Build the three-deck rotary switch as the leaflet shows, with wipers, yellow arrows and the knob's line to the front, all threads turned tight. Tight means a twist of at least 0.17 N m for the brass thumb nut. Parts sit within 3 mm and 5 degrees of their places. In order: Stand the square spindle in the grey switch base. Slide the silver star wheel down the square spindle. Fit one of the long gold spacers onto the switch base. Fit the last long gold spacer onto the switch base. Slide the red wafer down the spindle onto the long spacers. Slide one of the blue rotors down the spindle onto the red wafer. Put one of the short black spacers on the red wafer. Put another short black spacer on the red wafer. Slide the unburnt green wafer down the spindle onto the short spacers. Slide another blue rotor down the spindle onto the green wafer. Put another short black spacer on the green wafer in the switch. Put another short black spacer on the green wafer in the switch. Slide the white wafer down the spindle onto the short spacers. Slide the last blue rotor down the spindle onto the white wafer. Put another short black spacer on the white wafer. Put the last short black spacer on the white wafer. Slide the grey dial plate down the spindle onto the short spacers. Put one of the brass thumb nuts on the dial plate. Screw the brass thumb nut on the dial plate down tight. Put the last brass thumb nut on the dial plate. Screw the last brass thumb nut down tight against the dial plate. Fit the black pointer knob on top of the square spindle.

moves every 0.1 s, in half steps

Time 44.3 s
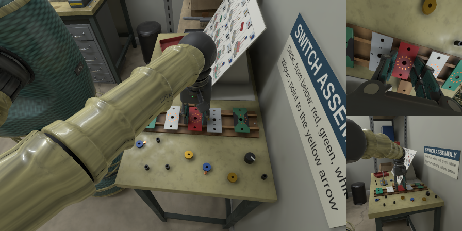C553 R509623339500600499401500510043e441544243

R500478500
R496450504e494486503
R488426523e499474512
R481420546e507458525
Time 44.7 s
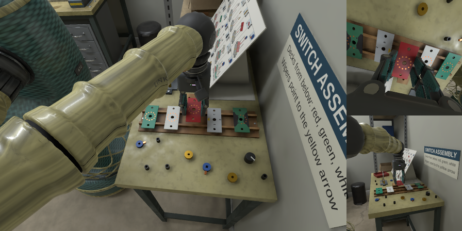C553 R507612343500600499401500511043e440540244

R473430569e518452538
R465448586e530456549
R462464595e536462554
R460472597e537464558
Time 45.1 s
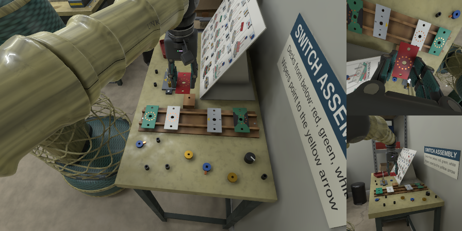C553 R500601361500600498401501511043e446530254

R458474597e537462562
R458474597e536462567
R460480597e536464568
R462492593e536472568
